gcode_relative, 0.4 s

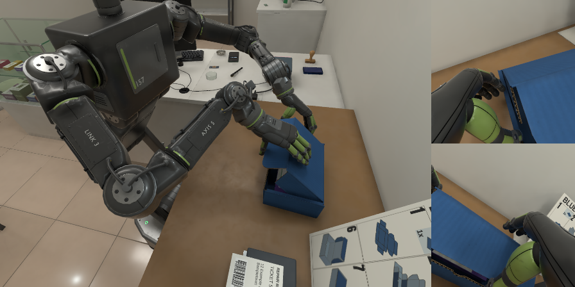R 528 0 151, 22 4 -98, 96 16 22, 96, tips 14 -13 123, 21 104 125, 4 106 126, -13 107 122, -28 104 103. L 533 160 87, 7 -42 -90, -97 -23 3, 70, tips 17 -3 124, 21 -88 125, 4 -88 125, -13 -89 122, -28 -90 109. Base. Camera 570 -425 609, -36 59 -72, 88 47 -6

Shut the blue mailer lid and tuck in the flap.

T1 G91 G1 X13.7 Y1.9 Z-18.3 A0.2 B-2.5 C0.0 S95.7
T2 G91 G1 X0.0 Y0.0 Z0.0 A0.0 B0.0 C0.0 S66.0
